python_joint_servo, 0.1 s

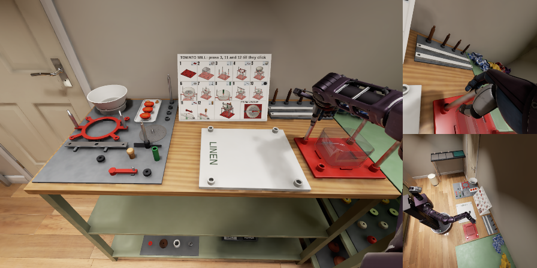R joints 106 62 -121 62 66 -61 71, 554 -557 130, 3 -6 -100, 49 -87 7, 29, tips 12 19 105, 20 60 105, 5 60 105, -9 34 52, -18 33 47. Torso joints 661. Base. Head -14 41. Camera 133 -24 531, 73 -18 -66, -24 -97 0
arm.servo_j([1.857, 1.081, -2.117, 1.080, 1.146, -1.058, 1.235])
arm.gripper.move(0.029)
arm.move_thumb(0.012, 0.019, 0.105)
arm.move_index(0.020, 0.060, 0.105)
arm.move_middle(0.005, 0.060, 0.105)
arm.move_ring(-0.009, 0.034, 0.052)
arm.move_little(-0.018, 0.033, 0.047)
torso.move(0.661)
base.move(0.000, 0.000, 0.000)
head.move(-0.244, 0.715)

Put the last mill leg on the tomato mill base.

arm.servo_j([1.860, 1.080, -2.115, 1.079, 1.147, -1.063, 1.230])
arm.gripper.move(0.028)
arm.move_thumb(0.012, 0.018, 0.105)
arm.move_middle(0.005, 0.059, 0.105)
arm.move_ring(-0.009, 0.034, 0.053)
arm.move_little(-0.018, 0.034, 0.049)
